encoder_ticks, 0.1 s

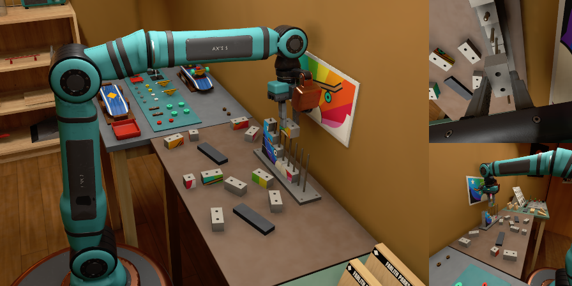R joints 18 0 92 -12 87 82, 618 -227 182, -4 -20 -98, 99 -17 0, 29. Camera -141 -1042 801, 45 72 -53, 85 -53 0
2251,2044,3095,1914,3033,2985,29

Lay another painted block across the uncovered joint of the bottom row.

2252,2043,3114,1914,3016,2987,0
